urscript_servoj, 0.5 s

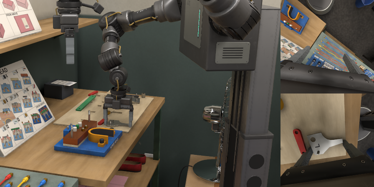R joints 72 34 -116 114 -61 -28 95, 368 -239 22, 0 0 -100, -94 35 0, 97. L joints 128 25 -128 88 -72 35 147, 572 272 422, 0 0 -100, 0 100 0, 110. Torso joints 864. Base. Camera 580 1498 665, -17 -95 -28, -99 16 3
servoj([1.2498, 0.6019, -2.0281, 1.9812, -1.0627, -0.4875, 1.6660]) # right
rq_move(29) # right
servoj([2.2418, 0.4350, -2.2277, 1.5359, -1.2601, 0.6115, 2.5652]) # left
rq_move(0) # left
set_torso([0.864])
set_base([0.000, 0.000, 0.0000])

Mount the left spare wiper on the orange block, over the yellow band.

servoj([1.3736, 0.5474, -2.0021, 2.0701, -1.1641, -0.3985, 1.8389]) # right
rq_move(52) # right
servoj([2.2403, 0.4375, -2.2286, 1.5364, -1.2586, 0.6098, 2.5640]) # left
set_base([0.000, 0.000, -0.0004])
